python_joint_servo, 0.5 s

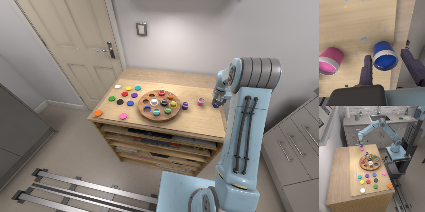R joints -1 38 -11 91 -8 60 -34, 611 -60 41, 0 0 -100, 8 -100 0, 51. Torso joints 454. Base. Camera 19 199 582, 67 12 -73, 18 -98 0
arm.servo_j([-0.014, 0.659, -0.186, 1.591, -0.143, 1.056, -0.585])
arm.gripper.move(0.051)
torso.move(0.454)
base.move(0.000, 0.000, 0.000)

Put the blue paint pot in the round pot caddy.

arm.servo_j([-0.014, 0.659, -0.186, 1.590, -0.143, 1.057, -0.585])
arm.gripper.move(0.011)
